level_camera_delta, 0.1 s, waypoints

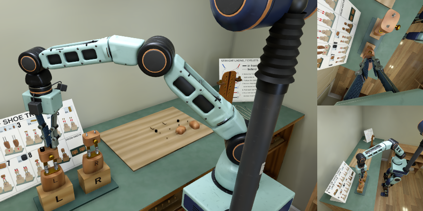R -345 522 712, 0 100 -1, 98 0 -21, 14. Base. Camera 811, 1 47 88, 100 -3 0

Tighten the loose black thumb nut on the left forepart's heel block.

R499501501500576500507 B500500500
